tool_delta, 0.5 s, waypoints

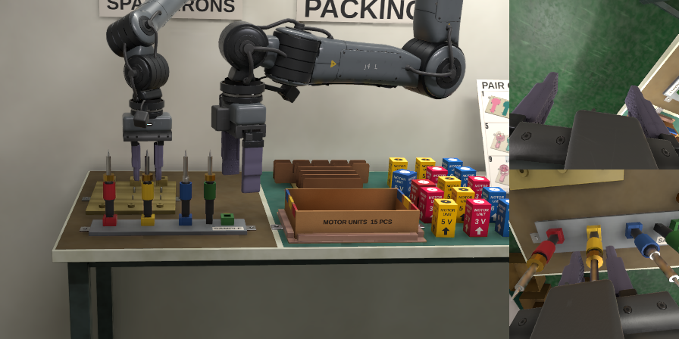R -207 409 1409, 0 100 0, 98 0 21, 32. L -14 322 1113, 0 100 0, -33 0 94, 94. Base. Camera 528, 1 27 96, 100 -3 0

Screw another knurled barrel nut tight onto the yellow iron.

R500500500499500500486 L500500500
